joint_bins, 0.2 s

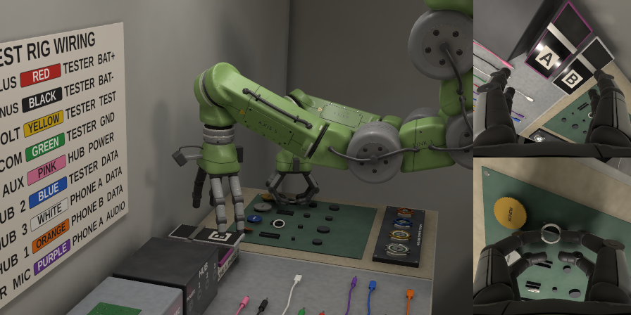R joints -17 7 44 50 136 125 -69, 537 -54 813, 0 0 -100, -74 -67 0, 26, tips 18 -22 130, 18 20 130, -18 16 129, -18 -16 129. L joints 24 -25 87 53 116 153 -117, 434 357 932, 1 0 -100, 88 -48 1, 126, tips 18 74 147, 18 -74 147, -18 -74 147, -18 74 147. Torso joints 701. Base. Camera -363 1279 1412, 61 -74 -29, -77 -64 2

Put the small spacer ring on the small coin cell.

128 121 138 132 122 137 122 22 128 129 128 128 127 128 128 127 128 128 129 128 128 128 128 128 128 128 128 255 128 128 128 128 128 128 128 128 128 128 128 128 128 128 128 128
